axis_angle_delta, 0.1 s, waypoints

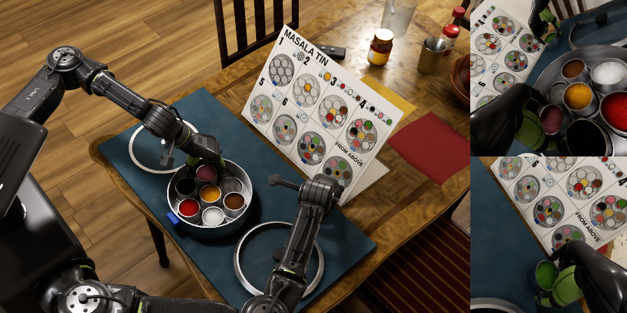R 635 -233 49, 1 1 -100, 90 43 1, 38, tips 15 11 125, 14 84 126, 6 44 74, -10 40 66, -21 39 59. L 481 17 53, -1 1 -100, -80 59 1, 35, tips 15 -12 125, 15 -79 126, 6 -45 63, -10 -43 56, -22 -42 51. Base. Camera 38 -652 1158, 38 48 -79, 77 -63 0

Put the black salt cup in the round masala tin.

right position: 0.0 0.0 0.0; rotation: -0.80 0.60 -0.01 0.5; gripper: 3.5; thumb: 0.0 0.1 0.0; index: 0.0 -0.2 0.0; middle: 0.0 0.0 0.0; ring: 0.0 0.1 0.0; little: 0.0 0.0 0.0
left position: 0.0 0.0 0.0; rotation: 0.25 -0.83 -0.50 0.1; gripper: 3.7; thumb: 0.0 0.2 0.0; index: 0.0 -0.2 0.0; ring: 0.0 0.0 0.0; little: 0.1 0.1 0.1
base: 0.0 0.0 0.0
